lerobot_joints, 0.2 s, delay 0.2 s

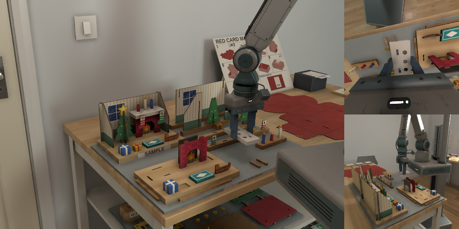R joints -26 23 17 133 -15 26 43, 334 234 105, 0 -1 -100, -21 98 -1, 47. Torso joints 540. Camera -577 711 549, 90 -26 -36, -27 -96 1
{"j1.pos": -25.7, "j2.pos": 22.8, "j3.pos": 16.8, "j4.pos": 132.8, "j5.pos": -15.1, "j6.pos": 26.4, "j7.pos": 42.7, "grip.pos": 43, "t1.pos": 539.7}

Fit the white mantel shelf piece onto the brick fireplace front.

{"j1.pos": -32.9, "j2.pos": 22.9, "j3.pos": 13.1, "j4.pos": 128.5, "j5.pos": -10.4, "j6.pos": 30.0, "j7.pos": 59.2, "grip.pos": 35, "t1.pos": 539.7}
